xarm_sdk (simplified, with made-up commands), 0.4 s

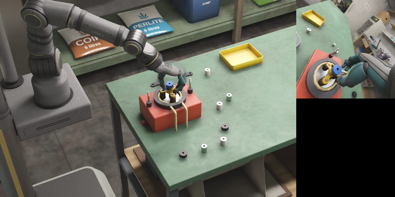R 399 -309 137, 0 0 -100, 87 -50 0, 28, tips 12 18 105, 20 59 105, 6 59 105. Base. Camera -145 -1448 1173, 28 70 -65, 91 -41 -5
arm.set_servo_cartesian([398.9, -309.2, 136.9, 180.0, -0.1, 59.9])
arm.set_gripper_position(298)
arm.move_thumb(12.3, 18.4, 104.7)
arm.move_index(20.3, 59.1, 105.3)
arm.move_middle(5.5, 59.4, 105.1)
base.move(0.0, 0.0, 0.0)

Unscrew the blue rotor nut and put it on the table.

arm.set_servo_cartesian([401.0, -264.2, 136.2, 180.0, 0.1, 60.0])
arm.set_gripper_position(283)
arm.move_thumb(12.3, 19.4, 104.7)
arm.move_index(20.2, 59.1, 105.6)
arm.move_middle(5.5, 59.5, 105.0)
